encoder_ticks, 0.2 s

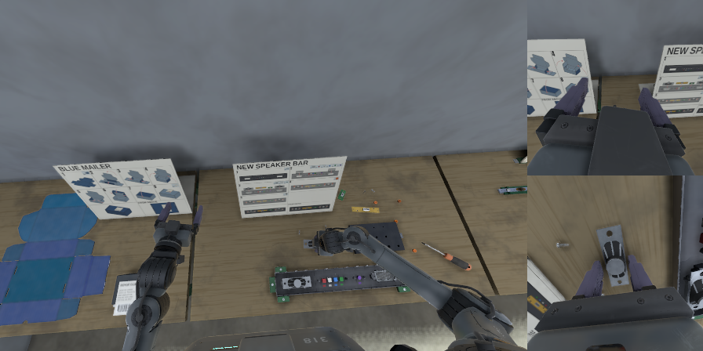R joints -4 44 -43 100 -49 -52 13, 234 -254 27, 0 0 -100, -99 12 0, 46. L joints -45 12 0 138 0 -30 0, 371 252 312, 89 -6 -46, -15 -98 -15, 94. Torso joints 638. Base. Head -4 68. Camera 217 -4 946, 38 -3 -93, -7 -100 0
2001,2554,1554,3184,1493,1452,2199,46,1535,2185,2048,3618,2049,1709,2050,94,638,0,0,2048,2002,2821

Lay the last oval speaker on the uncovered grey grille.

2001,2554,1553,3184,1494,1452,2198,27,1535,2185,2048,3618,2049,1709,2050,94,638,0,0,2048,2003,2821
